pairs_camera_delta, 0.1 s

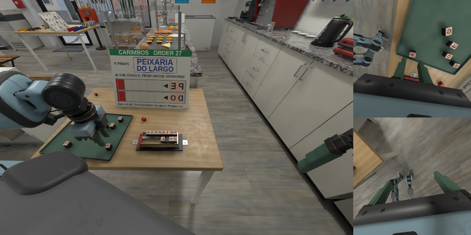R 308 112 214, 0 71 71, 91 29 -29, 110. L -273 80 441, 0 70 72, -5 -72 70, 30. Base. Camera 446, 0 -70 -71

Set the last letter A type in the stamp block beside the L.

R: position x=+0 y=+0 z=+0 | L: position x=-2 y=+7 z=+7 rotation rx=+0.0 ry=-1.5 rz=-1.5
